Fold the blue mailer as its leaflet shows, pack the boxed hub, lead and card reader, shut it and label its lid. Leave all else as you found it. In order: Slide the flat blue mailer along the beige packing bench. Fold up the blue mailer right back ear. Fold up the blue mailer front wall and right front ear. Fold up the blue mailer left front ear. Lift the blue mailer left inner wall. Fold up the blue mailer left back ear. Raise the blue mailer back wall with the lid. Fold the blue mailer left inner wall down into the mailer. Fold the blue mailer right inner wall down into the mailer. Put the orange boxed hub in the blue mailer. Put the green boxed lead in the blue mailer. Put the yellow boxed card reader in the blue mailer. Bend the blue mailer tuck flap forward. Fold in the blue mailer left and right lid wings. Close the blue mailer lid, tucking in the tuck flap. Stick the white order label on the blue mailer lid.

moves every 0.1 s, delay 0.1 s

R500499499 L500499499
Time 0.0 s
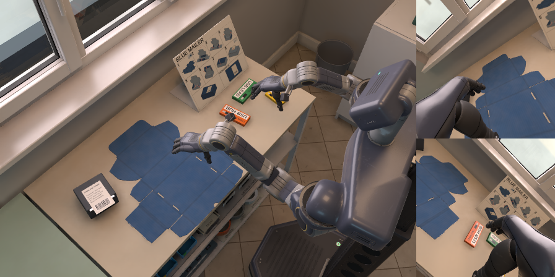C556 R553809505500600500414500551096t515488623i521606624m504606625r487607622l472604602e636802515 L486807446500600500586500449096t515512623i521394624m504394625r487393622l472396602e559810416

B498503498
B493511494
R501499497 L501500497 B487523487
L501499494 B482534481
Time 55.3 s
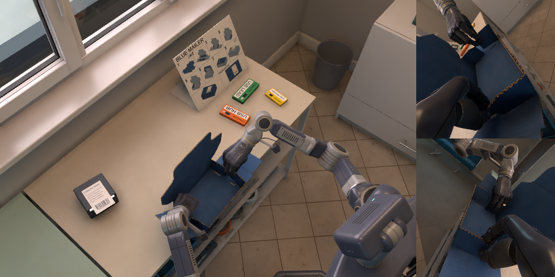C556 R520850451488598483427480434000t515539624i523552626m507552625r490540560l479539554e611831458 L478855412480597517451505413000t513459623i520447624m505447625r490457556l478458551e489836314

R493510503495500493500
R498510501i499494497m499493496r500501498l500501498
R500510500500500500500 L498512499
R501511499
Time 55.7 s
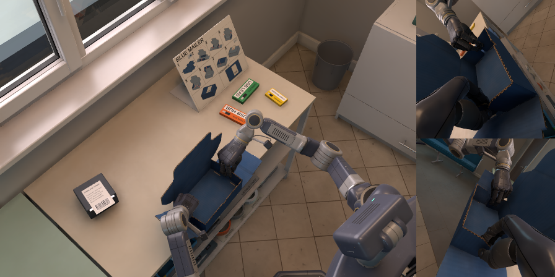C556 R519853452494597478426481435000t515539624i524552625m507553625r490541558l479540552e607830458 L478855412480597517451505413000t513459623i520447624m505447625r490457556l478458551e489836314

R501514498m499492496r499501499l500501499
R500516499
R500515499
Rm499493497r500502499l500501500
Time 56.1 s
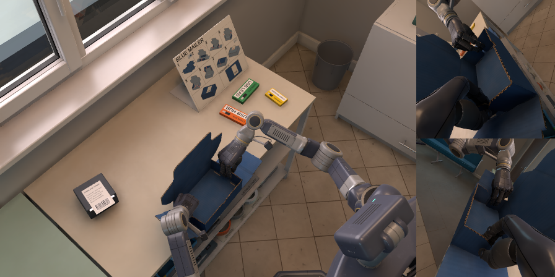C556 R519854452493597478427480435000t515540624i524552625m506553625r490542557l478541551e607831457 L478855412480597517451505413000t513459623i520447624m505447625r490457556l478458551e489836314

hold
hold
L496504499498498499500t507464479i500518491m499520488
L494498499498497499500t506471485i500515493m500516491
L495497499t501490496i500505498m500506497
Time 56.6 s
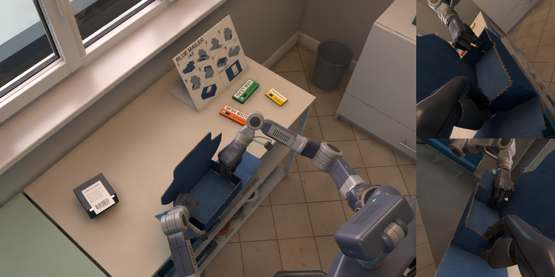C556 R519854451492597479427480435000t515540624i524552625m506553625r490543556l478542551e608831457 L478855412480597516452505412000t513459623i520447624m505447625r490457556l478458551e489836314

Lt499501500i500499500m499500500
Lt499502500i499498500m499499500
Lt500502499i499496500m499498499
Lt500503499i499495500m499497499
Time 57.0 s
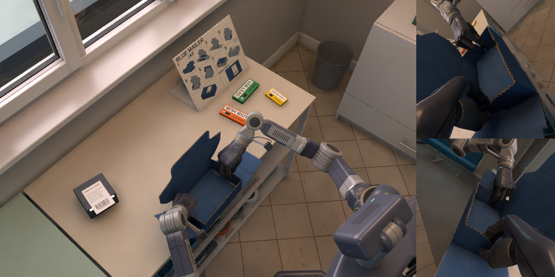C556 R519855452492597479427480435000t515540624i524552625m506553625r490543556l478542551e608832457 L477854411481597515453504412002t513462624i519446624m505444626r490457556l478458551e488835314

Lt501508500i502492501m500491499r500500503l500502504
Lm501492500r500501504l500501503
Lt501505501i503496501m501495500r500502507l500502505
Lt501502501i503498500r500501504
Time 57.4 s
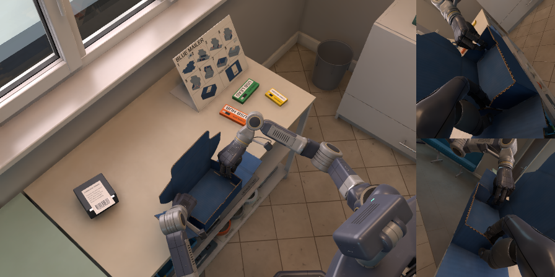C556 R519855452493597479427480435000t515540624i524552625m506553625r490543556l478542551e608832457 L477854411481597515454504412016t514468623i521438625m505437625r490458558l478460553e488835314

L500497500i502499500m501500500r500500504l500500502
L500479500r500500502l500500502
L500460501r500500502e491476506
L500452501r500500502e490470507
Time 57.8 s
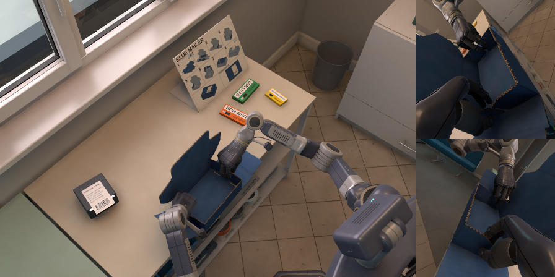C556 R519855452493597479427480435000t515540624i524552625m506553625r490543556l478542551e608832457 L477850411481597515454504411020t515470624i523436625m506436625r490459564l478460557e488833315

L499453498501499498500t500501500i500499500l501500502e492473506
L496458490505499494500r500501501e496486496
L492465481510498491500t500503500i500497500m500497500e500501484
L487480469512497489500e504514474
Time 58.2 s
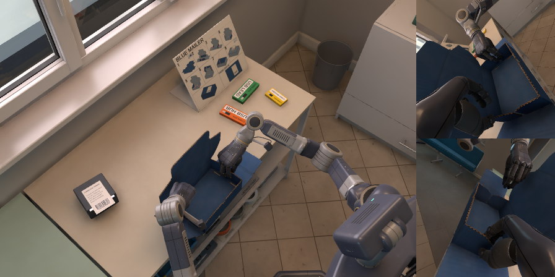C556 R519855452492597479427480435000t515540624i524552625m506553625r490543556l478542551e608832457 L477830410484597518455509411021t515471624i523436625m506436625r490459566l479461559e484823316

L484494460512498488500t501503500i500496500m500496500
L483501457512498488500
L483503457511498488500t500504500i500496500m500496500
L483503457511498488500t500503500
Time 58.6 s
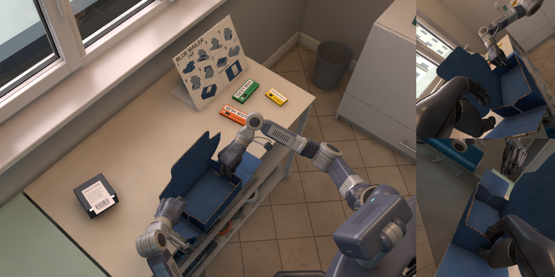C556 R519855451493597479426480435000t515540624i524552625m506553625r490543556l478542551e608832457 L470824392501593538463536414029t515475624i523431625m506431625r490460566l479461559e490835301

L483503457511497488500t500504500i500497500m500497500e516522478
L485504459511497489500m500498500e515518480
L487503465510498490500e513514486
L492502480506499494500
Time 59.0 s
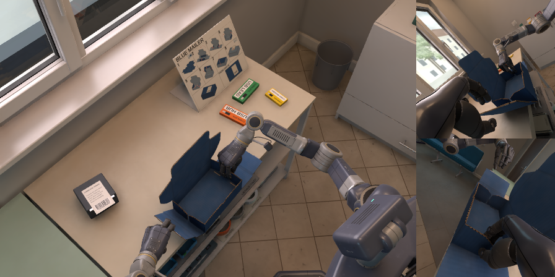C556 R519855451492597479426480435000t515540624i524552625m506553625r490543556l478542551e608832457 L464825376513584552472553420036t515478624i523428625m507428625r490460566l479461559e495842293

L498501494501500498500
L500500500
hold
Li500499500
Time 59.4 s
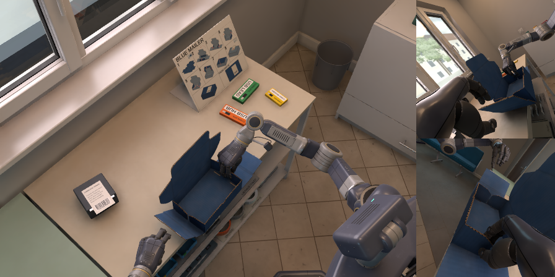C556 R519855451492597479427480435000t515540624i524552625m506553625r490543556l478542551e608832457 L462825371517581556476559423036t515479624i523428625m507427625r490460566l479461559e497844292

Lt500504501i500495502m500498501r500500501
Lt500514502i500485502m499490502r500502512l501502506
Lt500524500i498475500m499478501r498488540l501500525
Lt500527498i498475498m498473500r496454553l497477545
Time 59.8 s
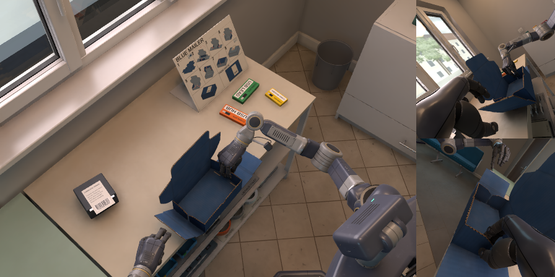C556 R519855451492597479426480435000t515540624i524552625m506553625r490543556l478542551e608832457 L462826371517581556476559423064t515493626i523411627m506416627r490462584l480463570e497844292

Lt500520497m498477498r496436539l490444538
Li499492498r499448513l492443517
Lr501479499l496461496
Lm500499500r501491498l501484493
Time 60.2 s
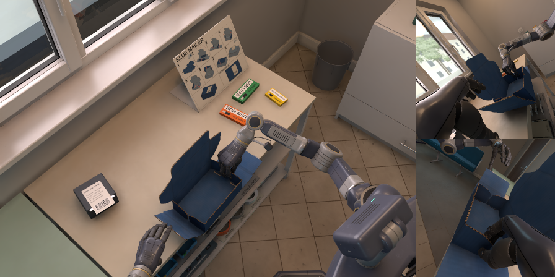C556 R519855451492597479426480435000t515540624i524552625m506553625r490543556l478542551e608832457 L462826371517581556476559423096t515512623i521394624m504394625r487398622l471403606e497844292

L500502501t501500500r500498499l501495497
L500513501501501499500t500498501i500503501m500503500
L499524502503503499500t500495501i500504501m500504500r500504500l499499499
L499529502504503499500i500504501m500505500
